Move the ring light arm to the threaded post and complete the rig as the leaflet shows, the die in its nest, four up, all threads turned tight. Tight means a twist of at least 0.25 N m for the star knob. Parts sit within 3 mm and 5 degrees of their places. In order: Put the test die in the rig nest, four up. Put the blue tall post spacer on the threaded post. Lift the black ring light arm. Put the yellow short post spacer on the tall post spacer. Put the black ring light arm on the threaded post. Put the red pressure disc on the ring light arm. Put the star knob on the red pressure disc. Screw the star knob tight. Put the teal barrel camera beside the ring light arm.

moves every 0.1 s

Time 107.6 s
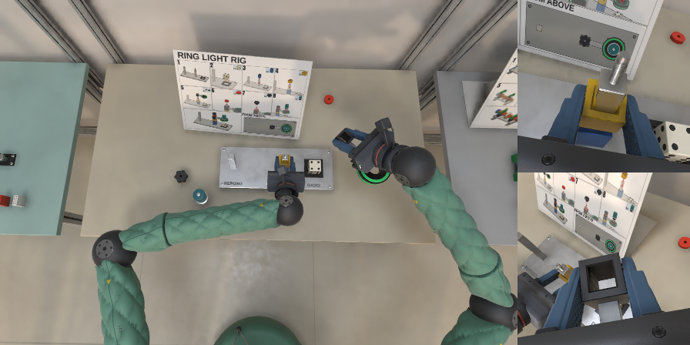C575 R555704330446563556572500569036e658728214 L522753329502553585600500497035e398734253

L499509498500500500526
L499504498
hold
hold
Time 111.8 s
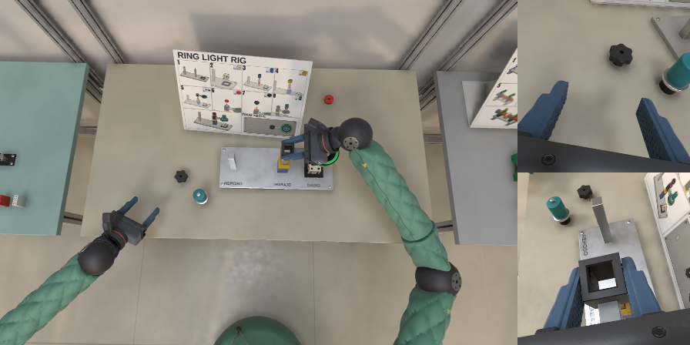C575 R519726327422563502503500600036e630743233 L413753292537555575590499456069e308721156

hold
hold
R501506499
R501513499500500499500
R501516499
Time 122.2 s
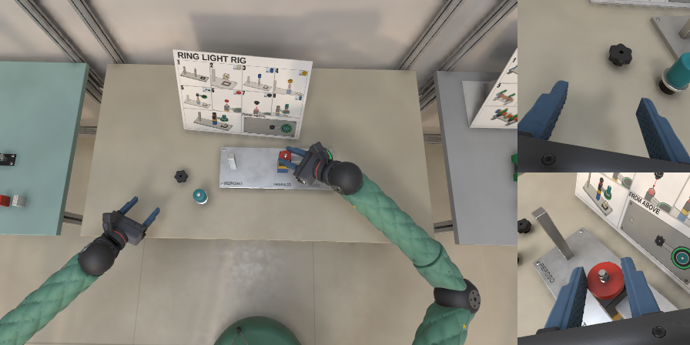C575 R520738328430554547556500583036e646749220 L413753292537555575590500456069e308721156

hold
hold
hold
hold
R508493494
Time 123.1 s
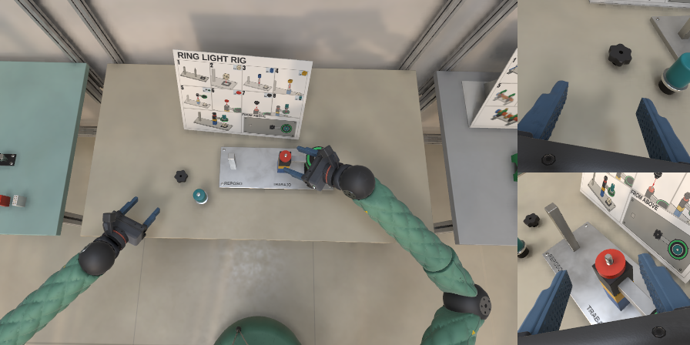C575 R525732323430555545554500584068e651745217 L413753292537555575590500456069e308721156

R470489491495487490500
R456497496494485489500
R455500497495485488500
R458503496496486488500
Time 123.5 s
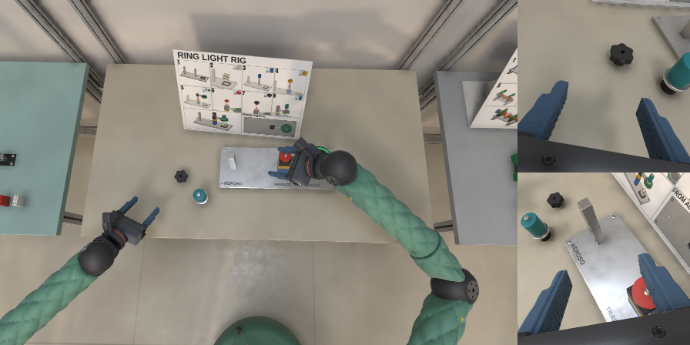C575 R511729319433569525536500593068e637738230 L412754292537555575590499456069e308721156

R458503495497485488500
R459505496497485488500
R459506497498486487500
R458506497499486487500
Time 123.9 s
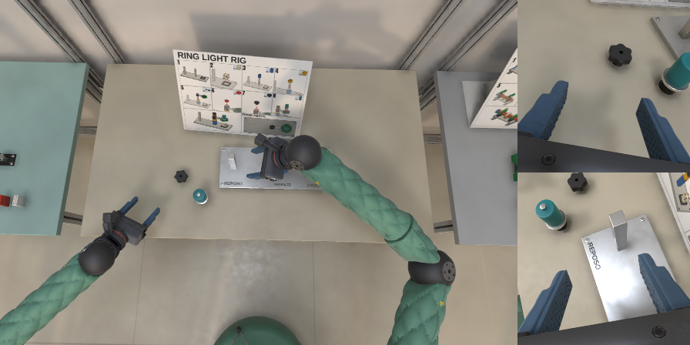C575 R493732318443581509515500599068e618731242 L413753292537555575590500456069e308721156

R458506497499486487500
R460507497500486488500
R460508498501486488500
R460513498501486487500
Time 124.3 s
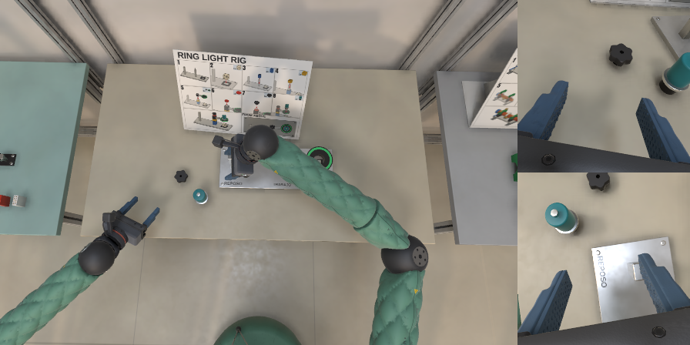C575 R475736318458591497494500600068e597724250 L413753292537555575590499456069e308721156

R459514499502486487500
R459517499503485488500
R459518499504485488500
R460519499504486488500
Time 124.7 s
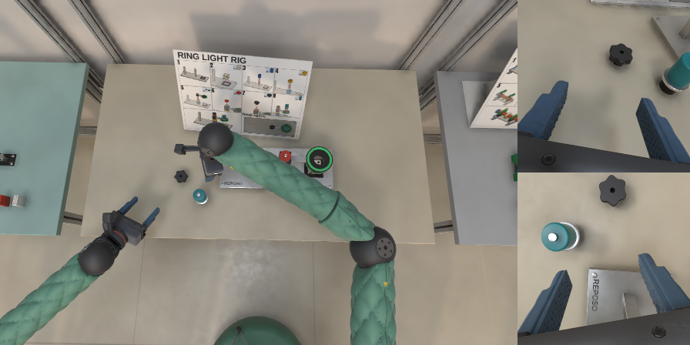C575 R457743318476597493472500596068e574718254 L413753292537555575590499456069e308721156

R461518500505486488500
R460518500506486489500
R461517500506486489500
R468514500505488491500
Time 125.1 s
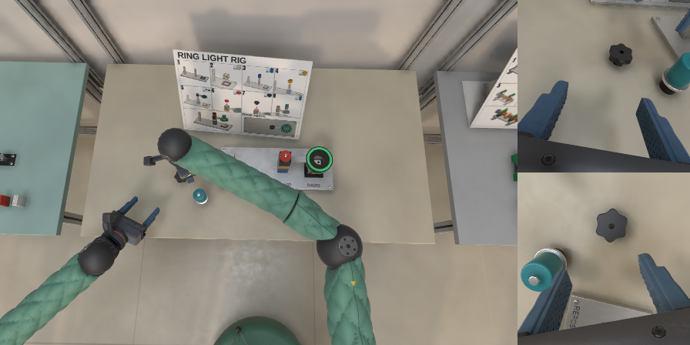C575 R440752319494600496453500588068e551714255 L413753292537555575590499456069e308721157

R476509500504492494500
R490504500503496497500
R497500499
hold
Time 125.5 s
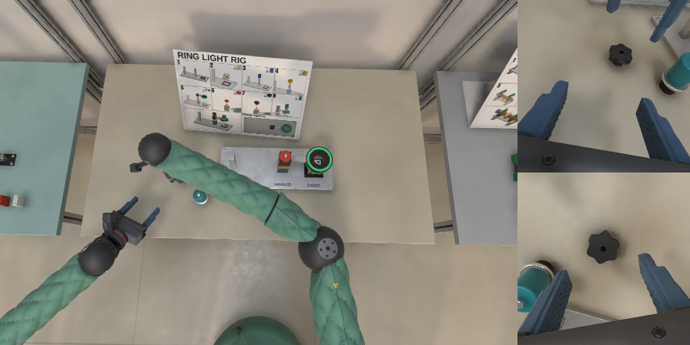C575 R434755319501600500446500584068e542712254 L413753292537555575590500456069e308721157

hold
R501512498
R501526498
R501533498 L501499499
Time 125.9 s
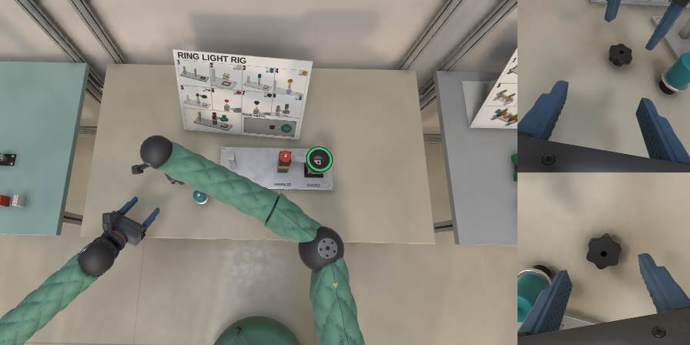C575 R433760319500600500446500584068e542715254 L413753292537555575590500456069e308721157

R501531499
R501528498500500501500
R501522498
R501513498
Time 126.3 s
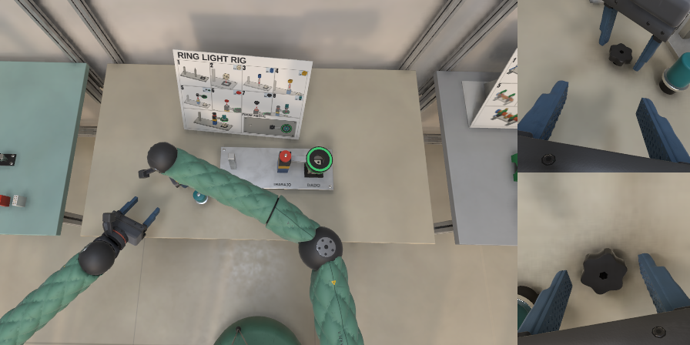C575 R434773319500600500446500584068e543722254 L413753292537555575590499456069e308721157

R501504499
hold
R501497499500500500460
R501498499500500500460
R501498499500500500460
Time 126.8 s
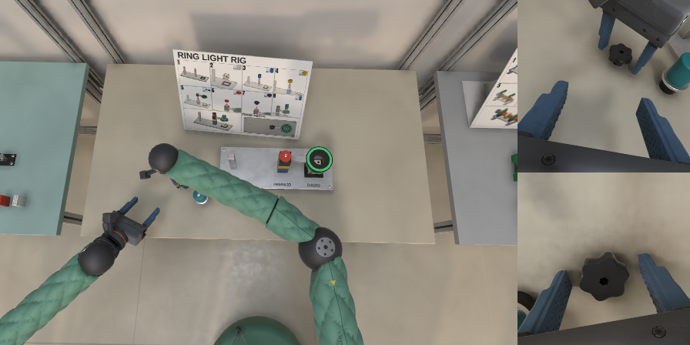C575 R433774319500600500446500584068e543722254 L413753292537555575590500456069e308721157

hold
R501498499501500500460
R501498499501500500490
R501496499500500500490 L503498499
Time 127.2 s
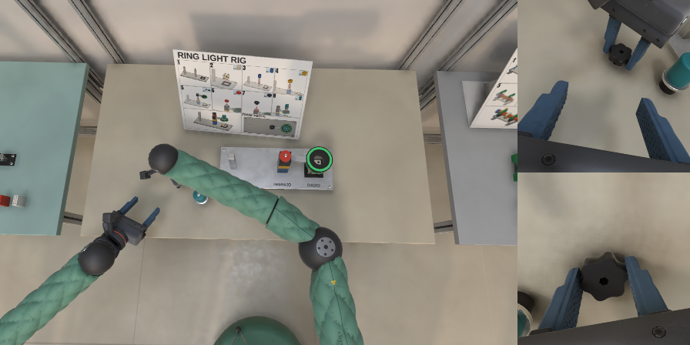C575 R434774319500600500446500584043e543722254 L413753292537555575590499456069e308721157

R502488499500499500490 L512498498
R506479499500498500500 L524498498
R515471500500496500500 L540498498
R524468501500492501500 L552498497
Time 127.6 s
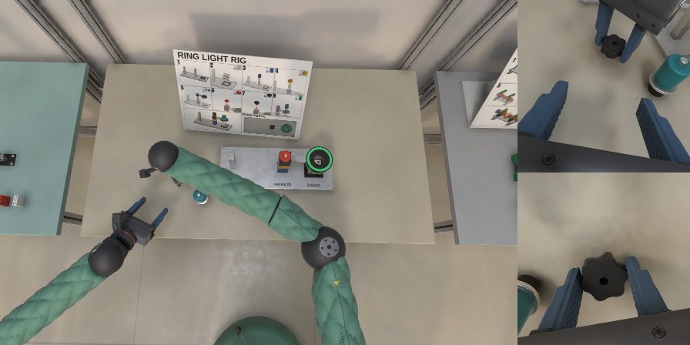C575 R436767319500600500444500583043e546719254 L422753292537555575590499456069e310723164

R533465502500489501500 L558498497e517508548
R539465502499488500500 L555498497
R541464502500487499500 L545498497
R540465502500486500500 L531499497
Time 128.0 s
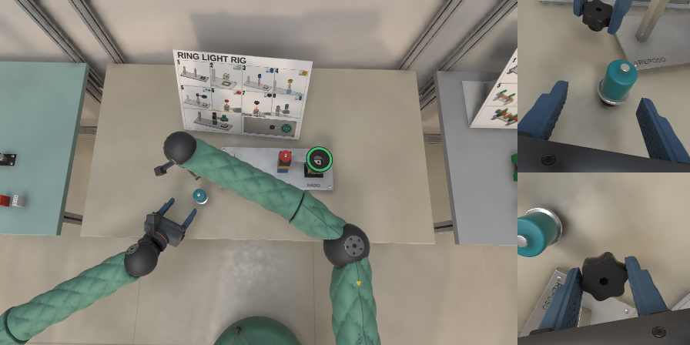C575 R451753320500600500430499572043e560711255 L444753291537555575590500456069e317726182

R539464502500486500500 L516498497
R540464503499486500500 L507498498
R543465503500486500500
R546471503500485500500
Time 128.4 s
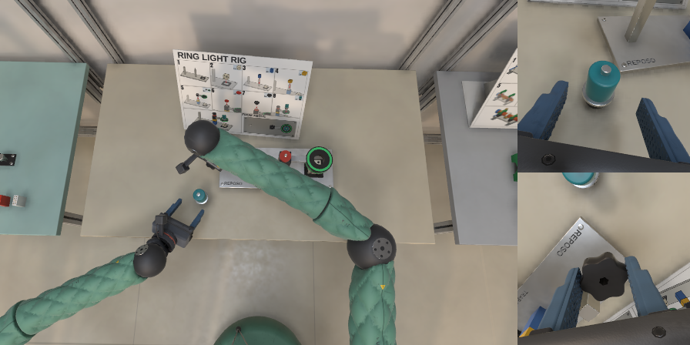C575 R468739322499600500417499556043e574705254 L448753290537555575590499456069e319726185

R548477504500484500500
R550483504499484499500
R551488503500483499500
R552490503500482500500
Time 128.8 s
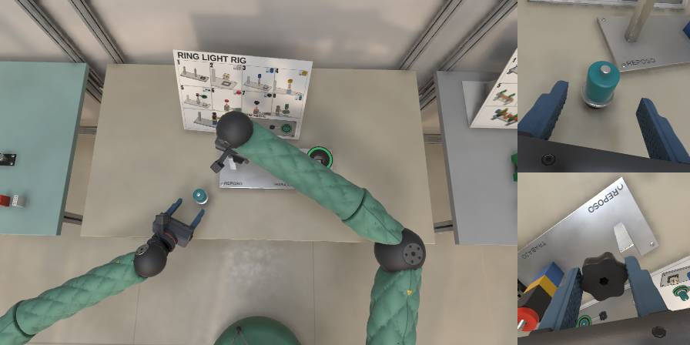C575 R489732324500600500406500534043e590702251 L448753291537555575590499456069e319726185

R553490504500482500500e532491491
R553491504500483500500e531488490
R551490504500483500500e530494489
R547494503500484500500
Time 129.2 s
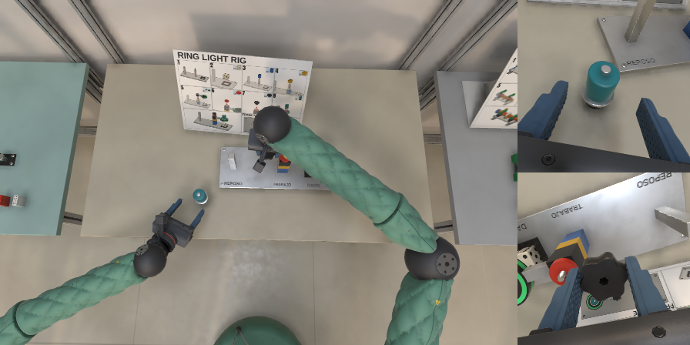C575 R510729326499600500400499509043e606698246 L448753290537555575590499456069e319727185

R538499503500487500500
R525505501500492500500
R511505500
R505501499500499499500
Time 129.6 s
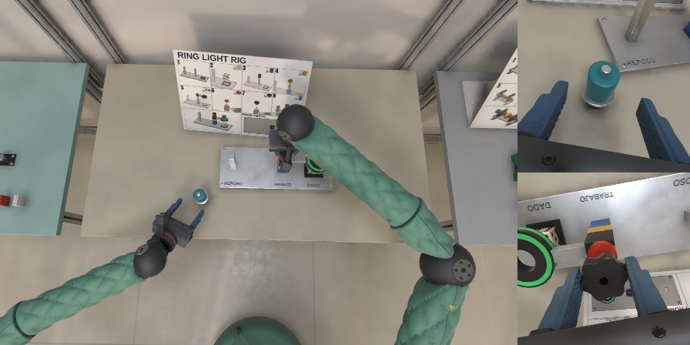C575 R521730327499600500400499496043e614700243 L448753290537555575590499456069e319727185

hold
hold
hold
R502501499
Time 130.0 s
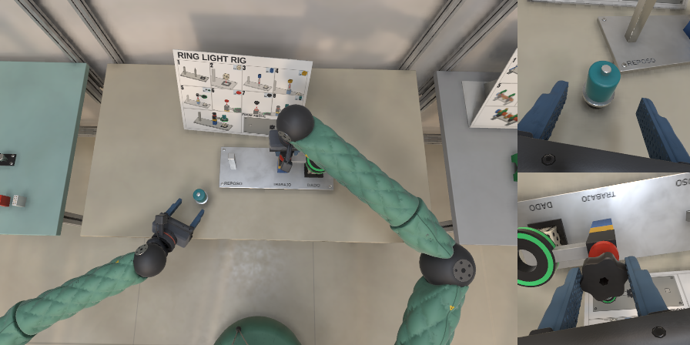C575 R522730327500600500400500495043e614700243 L448753290537555575590499456069e319727185

R502504499
R501508499501500500500
R500510499
R501509499
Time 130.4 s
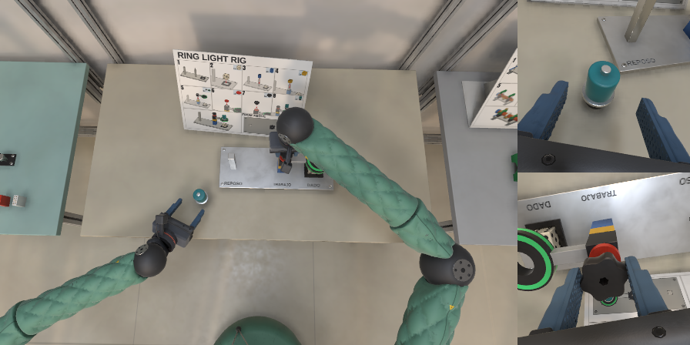C575 R522733327500600501400500495043e615701243 L448753290537555575590499456069e319727185

R501506499
R501502499
R501500499500504500500e493499503
R501500499500522500500e495474498
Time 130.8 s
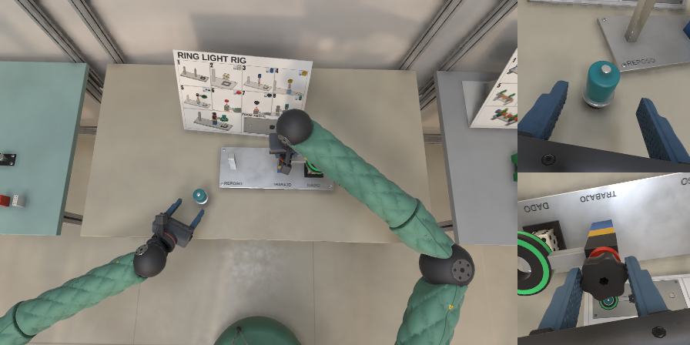C575 R522735327500600500400500497043e615702243 L448753290537555575590499456069e319727185

R501500499500543500500e494466497
R501500499500555500500
R501500499500556500500
R501500499500556500500e493496502
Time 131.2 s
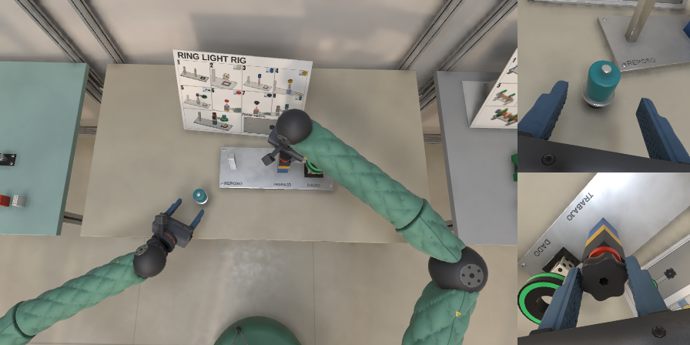C575 R522735327500600500422500562043e615692241 L448753290537555575590499456069e319727185

R501500499500556500500
R501500499500556500500
R501500499500557500500
R501500499500557500500e492497503
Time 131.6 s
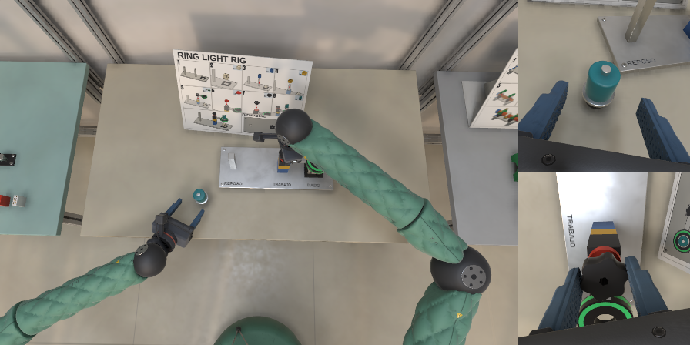C575 R522735327501600500492500600043e615689240 L448753290537555575590499456069e319727185

R501500499500555500500
R501500499500556500500
R501500499500557500500e492495502
R501500499500557500500
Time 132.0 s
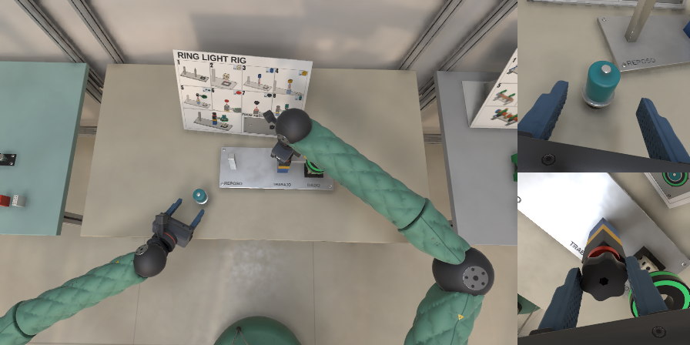C575 R522735327501600500566500575043e614685240 L448753290537555575590499456069e319727185

R501500499500557500500
R501500499500557500500
R501500499500556500500e491494502
R501500499500557500500
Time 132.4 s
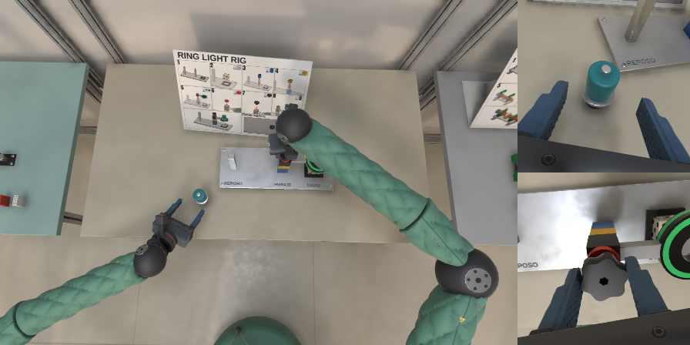C575 R522735327501600499600499503043e613681239 L448753290537555575590499456069e319727185

R501500499500556500500
R501500499500557500500
R501500499500557500500e492493501
R501500499500558500500
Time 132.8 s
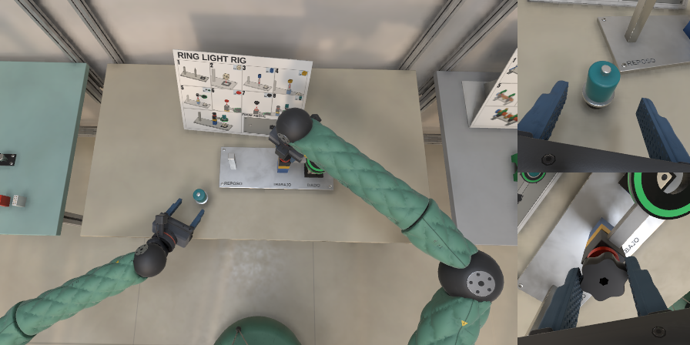C575 R522735327500600499571499429043e613677238 L448753290537555575590499456069e319727185

R501500499500558500500
R501500499500558500500
R501500499500556500500e490491501
R501500499500536500500
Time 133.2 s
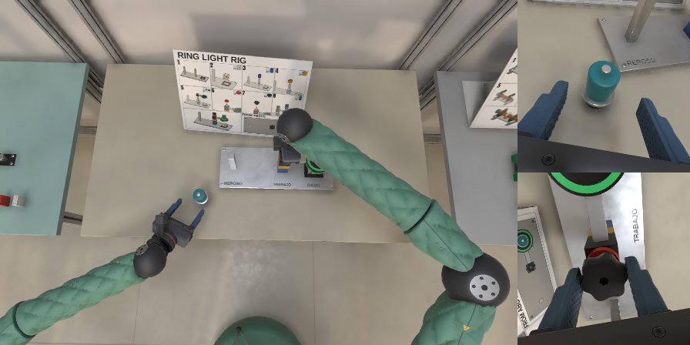C575 R522735327500600499496499400043e612672237 L448753290537555575590499456069e319727185

hold
R501500499500502500500
hold
R501500499500500500513
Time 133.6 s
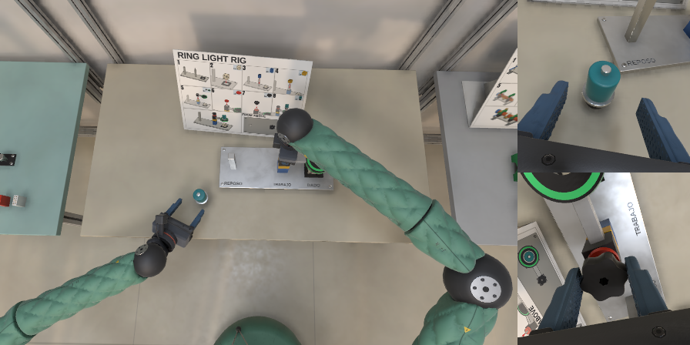C575 R522735327500600500483499401043e611671236 L448753290537555575590499456069e319726185

hold
hold
hold
R500497498501495500500
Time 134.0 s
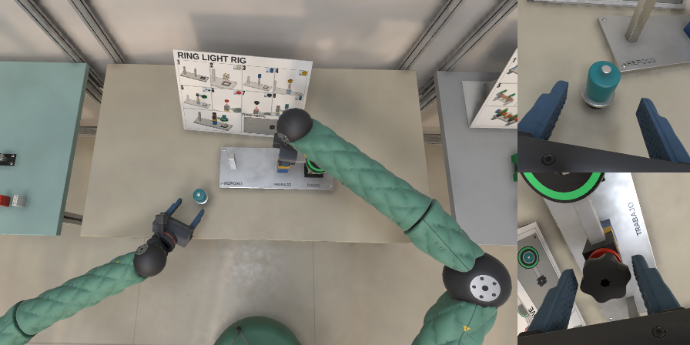C575 R522736327500600499484499401056e611671236 L448753291537555575590499456069e319726185

R501497498501476500500
R501498499500455500500
R501500499500444500500
R501500499500442500500
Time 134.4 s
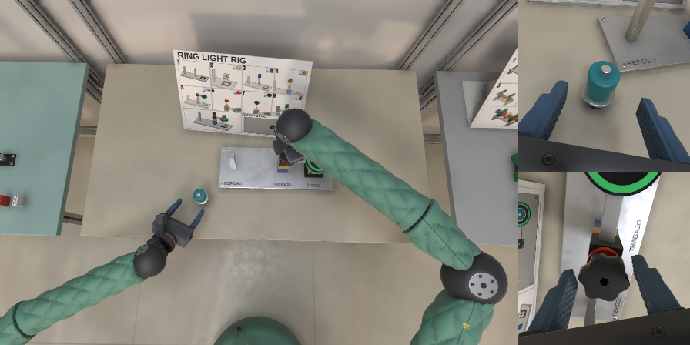C575 R522736327500600500546500411056e612675237 L448753290537555575590499456069e319726185

R501499499500441500500
R501498499500443500500e494514507
R501498498500443500500
R501498499500443500500
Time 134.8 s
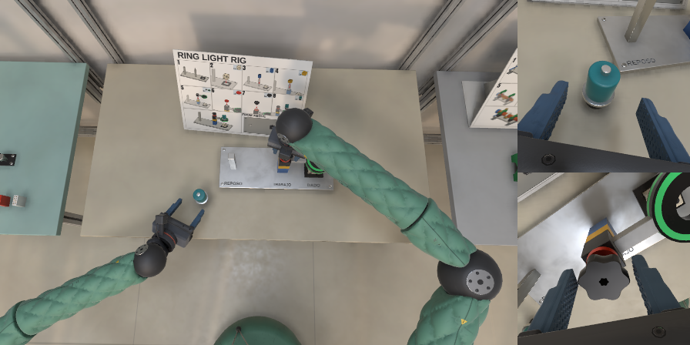C575 R522735327500600499597499475056e613679239 L448753290537555575590499456069e319727185

R501499499500444500500
R501500499500445500500
R501498499500444501500e495511505
R501499498500444501500
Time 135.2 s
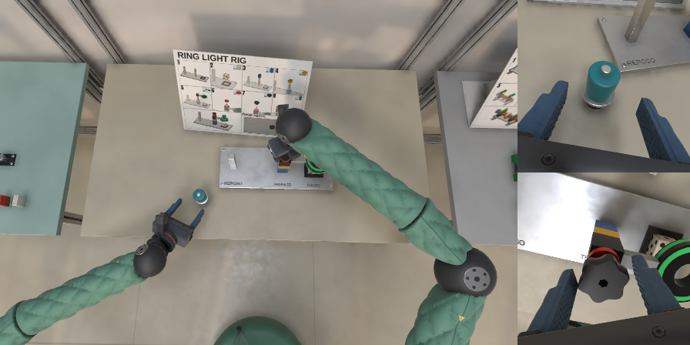C575 R522736327500600499585500552056e614684240 L448753291537555575590499456069e319727185

R501498498500444500500
R501499499500444500500
R501498499501443500500
R501499499500444500500e494510505
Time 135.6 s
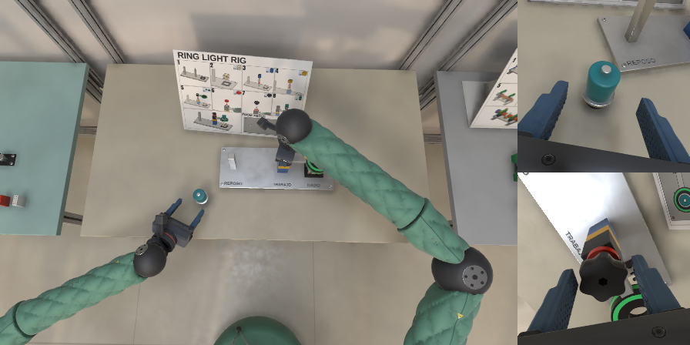C575 R522736327501600500520500598056e615687240 L448753290537555575590499456069e319727185

R501499498500444500500
R500498499500444500500
R501499499500443500500
R501499499500443500500
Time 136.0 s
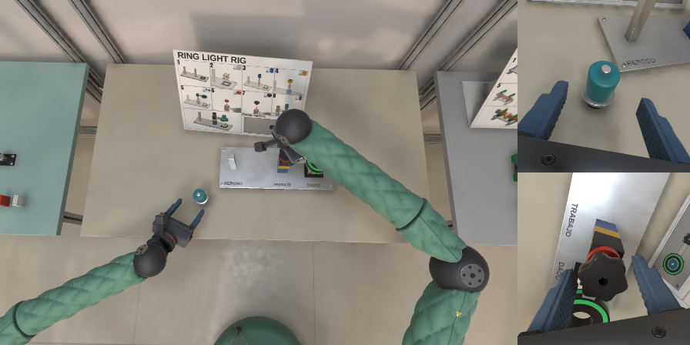C575 R522736327501600500442500581056e615690241 L448753290537555575590499456069e319727185

R501499499500444500500e495510504
R501498499500452500460
R501498499500471500460
R501498498500489500460
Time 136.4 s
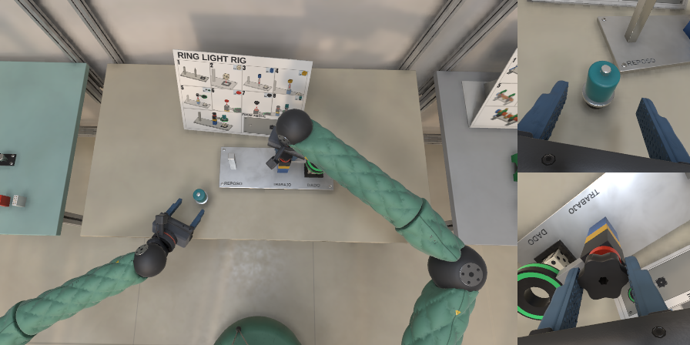C575 R522736327500600501408500538043e615692241 L448753290537555575590499456069e319726185

R501499498500499500490
R501499498500507500490
R501499498500527500490
R501499498500546500500e492497503
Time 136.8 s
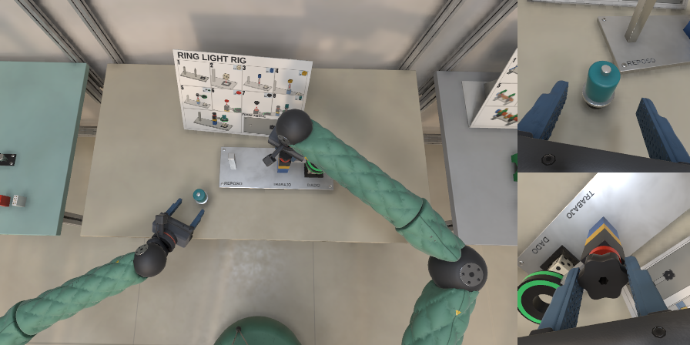C575 R522736327500600501420500560042e615692241 L448753290537555575590499456069e319726185

R501499498500556500500
R501499499500557500500
R500499499500557500500
R500499499500557500500e492496502
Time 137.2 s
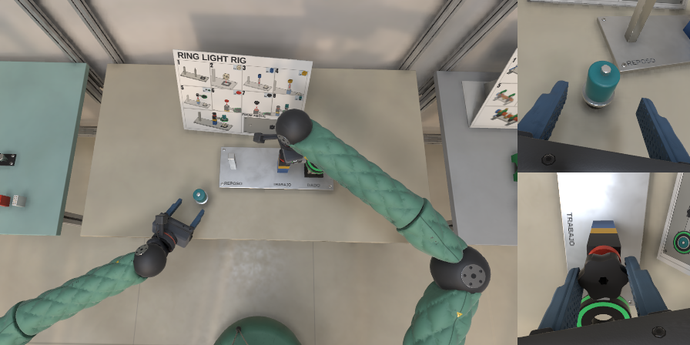C575 R522736327501600500489500599042e615689241 L448753290537555575590499456069e319726185

R500499499500556501500
R500499499500555500500
R501499499500556500500
R500499499500557500500e491493502
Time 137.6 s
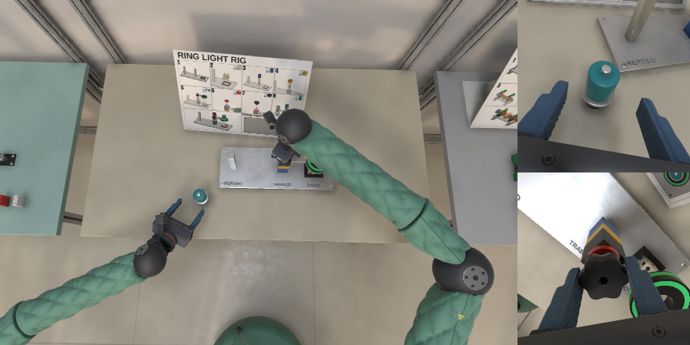C575 R522736327501600499564500577042e614686240 L448753290537555575590499456069e319727185

R500499500500556500500
R500499500501557500500
R501499500501557500500
R501499500500556500500
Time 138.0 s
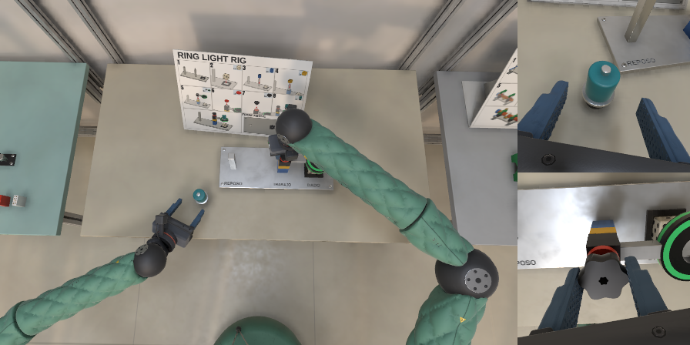C575 R522736327500600499600500505042e614682239 L448753290537555575590499456069e319727185

R501499500500556500500
R501499500501555500500e492492501
R501499500501557500500
R501499500500557500500
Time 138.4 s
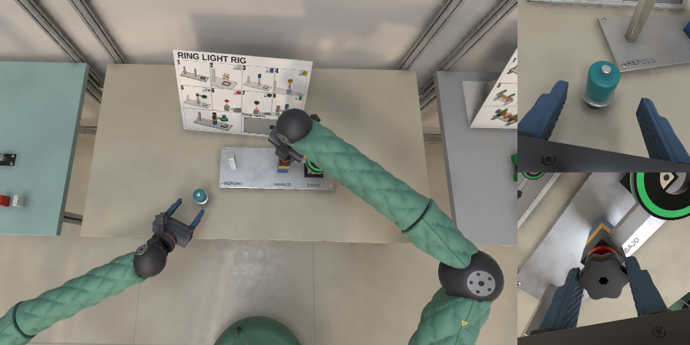C575 R521736327500600499572500431042e613678238 L448753290537555575590499456069e319727185

R501499500500556500500
R501499500500557500500
R502499500500559500500e490490501
R502499499500549500514
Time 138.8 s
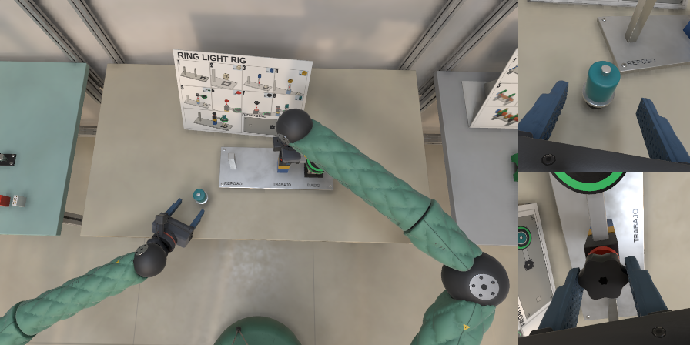C575 R521736327499600500499500400042e612673237 L448753290537555575590499456069e319727185

R502499499500527500500
R502499499500509500500
hold
hold
hold
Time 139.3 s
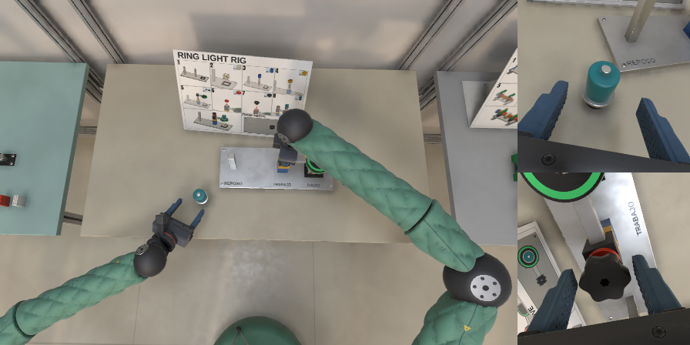C575 R522736327499600500484500401056e612671236 L448753290537555575590499456069e319726185

R501498499500476500500
R501498499500453500500
R501500499500442500500
R501499499501441500500
